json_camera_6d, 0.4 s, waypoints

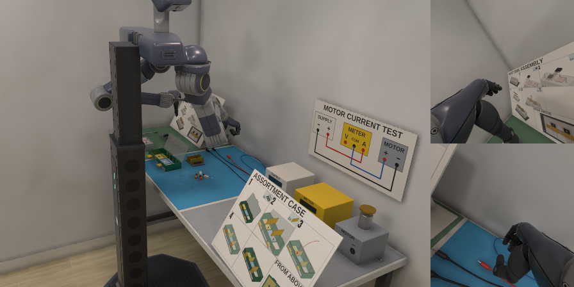R 80 -31 2004, 0 89 45, 89 -20 40, 13, tips 17 27 107, 17 67 108, 7 44 74, -10 40 66, -21 39 60. L -203 -207 2097, 11 49 87, -6 87 -48, 96, tips 15 12 123, 21 -106 124, 4 -106 125, -13 -107 122, -28 -104 102. Base. Camera 811, 4 -93 -36
{"right": {"position": [0.080, -0.031, 2.004], "rotation": [-0.448, -0.405, 0.797, 0.894, -0.202, 0.400], "gripper": 0.013, "thumb": [0.017, 0.027, 0.107], "index": [0.017, 0.067, 0.108], "middle": [0.007, 0.044, 0.074], "ring": [-0.010, 0.040, 0.066], "little": [-0.021, 0.039, 0.060]}, "left": {"position": [-0.203, -0.207, 2.097], "rotation": [0.993, 0.000, -0.120, -0.059, 0.873, -0.484], "gripper": 0.096, "thumb": [0.015, 0.012, 0.123], "index": [0.021, -0.106, 0.124], "middle": [0.004, -0.106, 0.125], "ring": [-0.013, -0.107, 0.122], "little": [-0.028, -0.104, 0.102]}, "base": [0.000, 0.000, 0.000]}

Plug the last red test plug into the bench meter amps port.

{"right": {"position": [0.074, 0.024, 2.015], "rotation": [-0.449, -0.344, 0.825, 0.893, -0.132, 0.431], "gripper": 0.014, "thumb": [0.017, 0.027, 0.107], "index": [0.018, 0.067, 0.108], "middle": [0.007, 0.044, 0.074], "ring": [-0.010, 0.040, 0.064], "little": [-0.021, 0.039, 0.059]}, "left": {"position": [-0.203, -0.207, 2.097], "rotation": [0.993, 0.000, -0.121, -0.059, 0.873, -0.483], "gripper": 0.096, "thumb": [0.015, 0.012, 0.123], "index": [0.021, -0.106, 0.124], "middle": [0.004, -0.106, 0.125], "ring": [-0.013, -0.107, 0.122], "little": [-0.028, -0.104, 0.102]}, "base": [0.000, 0.000, 0.001]}
